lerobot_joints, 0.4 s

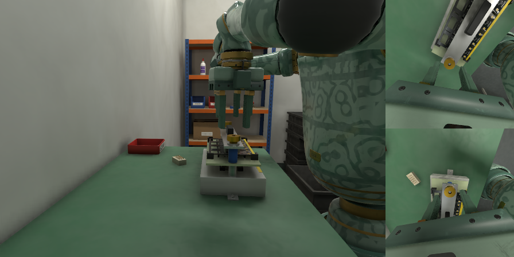R joints 94 34 -77 125 -133 126 122, 390 -109 165, -1 0 -100, -97 -25 1, 48. L joints 96 34 -78 123 134 -124 -126, 405 112 168, 1 0 -100, -98 -21 -1, 48. Torso joints 250. Base. Camera 498 654 249, 0 -99 -17, -100 0 0
{"right_j1.pos": 94.4, "right_j2.pos": 33.8, "right_j3.pos": -76.9, "right_j4.pos": 125.1, "right_j5.pos": -133.5, "right_j6.pos": 125.8, "right_j7.pos": 122.1, "right_grip.pos": 44, "left_j1.pos": 95.8, "left_j2.pos": 34.4, "left_j3.pos": -77.8, "left_j4.pos": 123.0, "left_j5.pos": 133.9, "left_j6.pos": -124.4, "left_j7.pos": -126.4, "left_grip.pos": 44, "t1.pos": 249.5, "forward.pos": 0.0, "left.pos": 0.0, "turn_left.pos": 0.0}

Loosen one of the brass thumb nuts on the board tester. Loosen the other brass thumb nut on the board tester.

{"right_j1.pos": 93.2, "right_j2.pos": 33.7, "right_j3.pos": -76.2, "right_j4.pos": 125.5, "right_j5.pos": -135.0, "right_j6.pos": 126.7, "right_j7.pos": 127.9, "right_grip.pos": 44, "left_j1.pos": 94.3, "left_j2.pos": 34.4, "left_j3.pos": -77.0, "left_j4.pos": 123.2, "left_j5.pos": 133.5, "left_j6.pos": -125.4, "left_j7.pos": -130.6, "left_grip.pos": 44, "t1.pos": 249.5, "forward.pos": -0.1, "left.pos": -0.2, "turn_left.pos": 0.0}
